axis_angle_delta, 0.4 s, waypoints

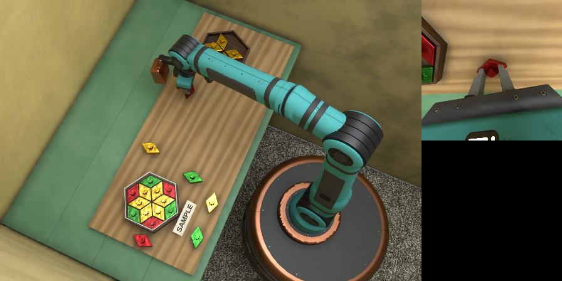R 668 -97 48, 0 0 -100, -24 97 0, 30. Camera 300 489 1403, 14 -31 -94, -89 -46 2

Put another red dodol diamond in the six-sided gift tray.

position: 0.0 0.0 0.0; rotation: -0.22 -0.23 -0.95 0.5; gripper: 1.1
